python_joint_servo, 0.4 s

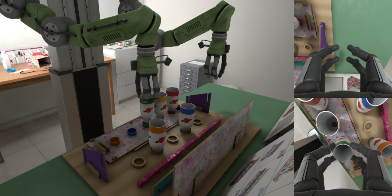R joints -31 -35 81 57 134 128 -167, 387 -13 978, 0 1 -100, 89 -46 0, 34, tips 19 -26 146, 18 25 146, -18 26 146, -18 -25 146. L joints 20 1 32 86 105 165 -6, 466 340 999, 0 0 -100, 0 100 0, 19, tips 18 18 146, 18 -17 146, -18 -18 146, -18 17 146. Torso joints 841. Base. Camera 841 -478 1257, -64 66 -40, 72 70 -1
right.servo_j([-0.538, -0.613, 1.413, 0.991, 2.347, 2.236, -2.920])
right.gripper.move(0.034)
right.move_thumb(0.019, -0.026, 0.146)
right.move_index(0.018, 0.025, 0.146)
right.move_middle(-0.018, 0.026, 0.146)
right.move_ring(-0.018, -0.025, 0.146)
left.servo_j([0.354, 0.015, 0.553, 1.500, 1.829, 2.881, -0.100])
left.gripper.move(0.019)
left.move_thumb(0.018, 0.018, 0.146)
left.move_index(0.018, -0.017, 0.146)
left.move_middle(-0.018, -0.018, 0.146)
left.move_ring(-0.018, 0.017, 0.146)
torso.move(0.841)
base.move(0.000, 0.000, 0.000)

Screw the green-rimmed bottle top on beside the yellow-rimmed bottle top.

right.servo_j([-0.537, -0.600, 1.374, 0.995, 2.368, 2.203, -2.882])
right.gripper.move(0.020)
right.move_thumb(0.019, -0.023, 0.145)
right.move_index(0.018, 0.020, 0.145)
right.move_middle(-0.018, 0.022, 0.145)
right.move_ring(-0.018, -0.019, 0.145)
left.move_index(0.018, -0.018, 0.146)
left.move_ring(-0.018, 0.018, 0.146)
